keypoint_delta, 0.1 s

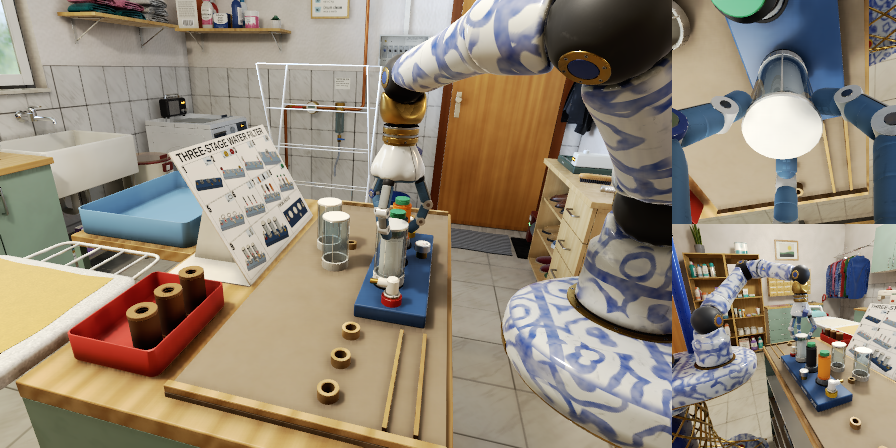R 110 265 658, 0 100 0, 51 0 -86, 51, tips 0 -34 146, 30 13 146, -28 18 146. Base. Camera 422, 1 37 93, 100 -2 0

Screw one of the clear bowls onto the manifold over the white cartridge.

R501499500506500491492500512t500499500i501500500m500501500 B500500500
